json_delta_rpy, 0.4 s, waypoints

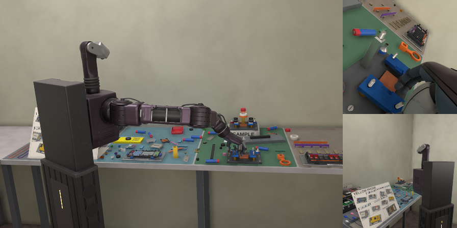R 535 -408 44, 9 3 -100, 53 -85 2, 38, tips 13 14 105, 20 65 105, 5 64 105, -9 35 54, -18 34 49. Base. Camera -808 -1221 669, 72 65 -26, 66 -75 -5

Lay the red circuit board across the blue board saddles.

{"arm": {"position": {"x": 0.2, "y": -0.1, "z": 25.3}, "thumb": {"thumb_x": -0.2, "thumb_y": -0.5, "thumb_z": 0.1}, "index": {"index_x": 0.1, "index_y": 0.1, "index_z": 0.0}, "middle": {"middle_x": 0.0, "middle_y": 0.8, "middle_z": -0.1}, "ring": {"ring_x": 0.0, "ring_y": -1.0, "ring_z": 1.2}, "little": {"little_x": 0.4, "little_y": -1.1, "little_z": 1.2}}}
